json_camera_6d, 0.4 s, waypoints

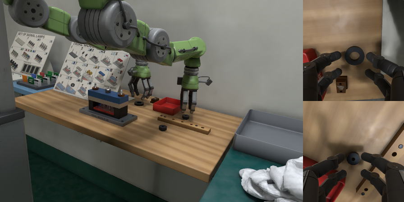R 153 31 1005, -6 95 32, -2 32 -95, 28, tips 18 -22 147, 18 22 147, -18 22 146, -18 -22 147. L -56 -29 1143, -6 95 32, -78 -25 57, 45, tips 18 31 147, 18 -31 147, -18 -30 147, -18 31 146. Base. Camera 388, 7 -95 -32
{"right": {"position": [0.153, 0.031, 1.005], "rotation": [0.998, 0.064, 0.004, -0.016, 0.317, -0.948], "gripper": 0.028, "thumb": [0.018, -0.022, 0.147], "index": [0.018, 0.022, 0.147], "middle": [-0.018, 0.022, 0.146], "ring": [-0.018, -0.022, 0.147]}, "left": {"position": [-0.056, -0.029, 1.143], "rotation": [-0.619, 0.212, -0.756, -0.782, -0.246, 0.572], "gripper": 0.045, "thumb": [0.018, 0.031, 0.147], "index": [0.018, -0.031, 0.147], "middle": [-0.018, -0.030, 0.147], "ring": [-0.018, 0.031, 0.146]}, "base": [0.000, 0.000, 0.000]}

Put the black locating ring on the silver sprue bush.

{"right": {"position": [0.153, 0.032, 1.006], "rotation": [0.998, 0.065, 0.005, -0.016, 0.317, -0.948], "gripper": 0.028, "thumb": [0.018, -0.023, 0.147], "index": [0.018, 0.021, 0.146], "middle": [-0.018, 0.021, 0.147], "ring": [-0.018, -0.021, 0.147]}, "left": {"position": [-0.058, -0.028, 1.144], "rotation": [-0.620, 0.212, -0.756, -0.782, -0.246, 0.572], "gripper": 0.045, "thumb": [0.018, 0.031, 0.147], "index": [0.018, -0.031, 0.147], "middle": [-0.018, -0.031, 0.147], "ring": [-0.018, 0.031, 0.146]}, "base": [0.000, 0.000, 0.000]}
